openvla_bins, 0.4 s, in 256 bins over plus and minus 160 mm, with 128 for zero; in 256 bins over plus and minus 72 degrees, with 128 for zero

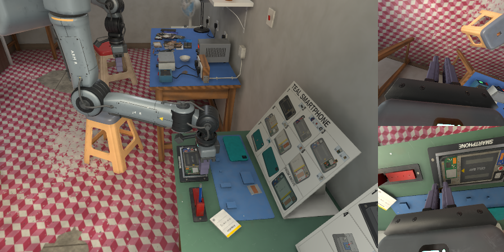R 51 150 962, -3 82 58, -16 -57 80, 12. L -341 -285 1343, -3 82 57, -31 -55 77, 15. Base. Camera 721, 3 -82 -58

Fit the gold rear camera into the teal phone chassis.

118 126 144 128 132 131 29 128 128 128 128 128 128 40 128 128 128
